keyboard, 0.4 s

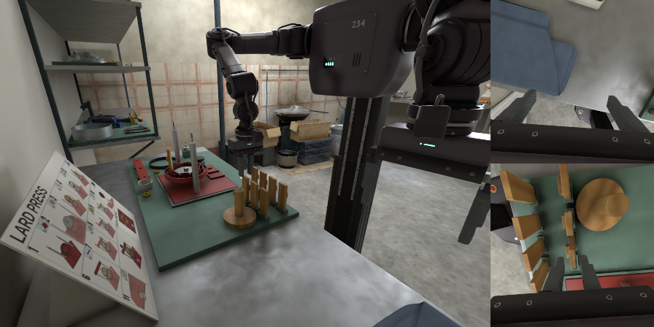R 0 310 718, 0 100 0, -86 0 -51, 24. L 239 186 280, 0 100 0, -65 0 76, 110. Base. Camera 451, 0 36 93, 100 0 0

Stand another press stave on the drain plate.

R> f25 s1 q1 x24
